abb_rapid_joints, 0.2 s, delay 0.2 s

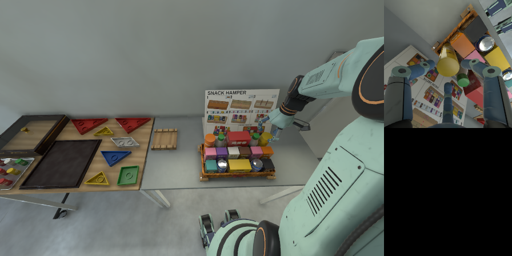R joints 31 12 110 6 51 -134, 363 -222 988, 0 1 -100, -15 99 1, 59, tips 0 -38 146, 33 19 147, -33 19 146. Torso joints 248. Base. Camera 49 200 1490, 62 -9 -78, -14 -99 0
MoveAbsJ [31.4,12.1,109.5,6.5,51.1,-133.8], vmax, fine, tool0;
g_MoveTo 59.5;
Set_thumb [0.0,-37.8,146.1];
Set_index [33.0,18.6,146.7];
Set_middle [-32.6,18.7,146.4];
Set_torso [247.9];
Set_base [0.0,0.0,0.0];

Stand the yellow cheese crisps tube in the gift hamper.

MoveAbsJ [31.6,10.6,108.4,6.2,53.8,-133.7], vmax, fine, tool0;
g_MoveTo 85.9;
Set_thumb [0.0,-55.8,146.1];
Set_index [48.5,27.6,146.7];
Set_middle [-48.6,27.7,146.4];
Set_base [-0.2,-0.1,0.0];
